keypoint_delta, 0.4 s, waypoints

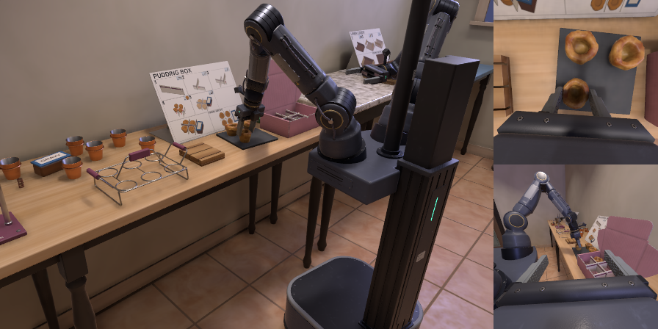R 481 351 1613, -91 7 -41, -42 -11 90, 110. L 7 543 1431, -18 96 23, 78 0 62, 51. Base. Camera 598, 1 44 90, 100 -3 0

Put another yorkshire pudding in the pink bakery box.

R500500500 L501475502497499498503499504 B500500500
